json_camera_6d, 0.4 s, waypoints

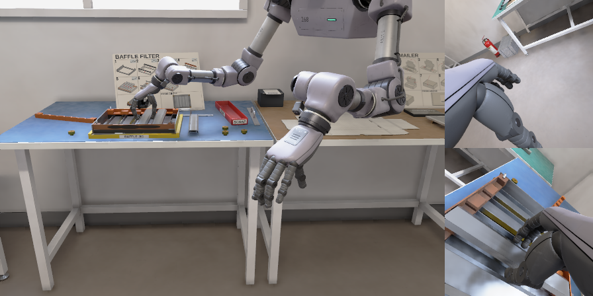R -318 -131 1504, -1 94 35, -100 1 -5, 43, tips 15 18 124, 23 77 125, 5 77 125, -11 40 67, -27 38 60. L 122 86 756, -1 94 34, 84 -18 51, 96, tips 15 12 123, 26 -105 124, 5 -106 125, -16 -106 122, -40 -102 103. Base. Camera 1225, 1 -94 -34
{"right": {"position": [-0.318, -0.131, 1.504], "rotation": [0.047, 0.348, -0.936, -0.999, 0.008, -0.047], "gripper": 0.043, "thumb": [0.015, 0.018, 0.124], "index": [0.023, 0.077, 0.125], "middle": [0.005, 0.077, 0.125], "ring": [-0.011, 0.040, 0.067], "little": [-0.027, 0.038, 0.060]}, "left": {"position": [0.122, 0.086, 0.756], "rotation": [-0.537, -0.293, 0.791, 0.843, -0.178, 0.507], "gripper": 0.096, "thumb": [0.015, 0.012, 0.123], "index": [0.026, -0.105, 0.124], "middle": [0.005, -0.106, 0.125], "ring": [-0.016, -0.106, 0.122], "little": [-0.040, -0.102, 0.103]}, "base": [0.000, 0.000, 0.000]}

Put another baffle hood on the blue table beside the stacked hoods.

{"right": {"position": [-0.317, -0.130, 1.505], "rotation": [0.047, 0.348, -0.936, -0.999, 0.008, -0.047], "gripper": 0.034, "thumb": [0.015, 0.023, 0.124], "index": [0.023, 0.071, 0.125], "middle": [0.005, 0.071, 0.125], "ring": [-0.011, 0.040, 0.066], "little": [-0.027, 0.038, 0.059]}, "left": {"position": [0.123, 0.087, 0.756], "rotation": [-0.537, -0.293, 0.791, 0.843, -0.179, 0.507], "gripper": 0.096, "thumb": [0.015, 0.012, 0.123], "index": [0.026, -0.105, 0.124], "middle": [0.005, -0.106, 0.125], "ring": [-0.016, -0.106, 0.122], "little": [-0.040, -0.102, 0.103]}, "base": [0.000, 0.000, 0.000]}
